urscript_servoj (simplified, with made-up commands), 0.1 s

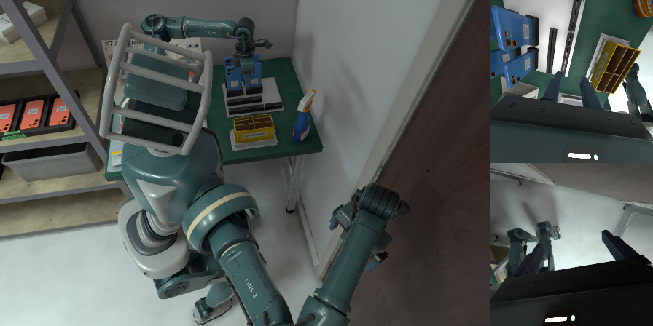R joints 38 108 -14 120 -64 104 -155, 277 -419 994, 0 0 -100, 0 -100 0, 110. L joints 116 59 -108 104 -75 92 19, 442 289 915, 0 -1 -100, -41 -91 0, 36. Torso joints 260. Base. Camera -73 -538 1739, 30 50 -81, 84 -54 -3
right: servoj([0.6701, 1.8901, -0.2402, 2.0942, -1.1153, 1.8193, -2.7051])
right: rq_move(0)
left: servoj([2.0323, 1.0213, -1.8784, 1.8174, -1.3172, 1.5975, 0.3400])
left: rq_move(171)
set_torso([0.260])
set_base([0.000, 0.000, 0.0000])

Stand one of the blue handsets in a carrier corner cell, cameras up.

right: servoj([0.6689, 1.8899, -0.2394, 2.0942, -1.1157, 1.8194, -2.7047])
left: servoj([2.0394, 1.0792, -1.8679, 1.7020, -1.3413, 1.6593, 0.1776])
set_base([0.000, 0.000, 0.0001])
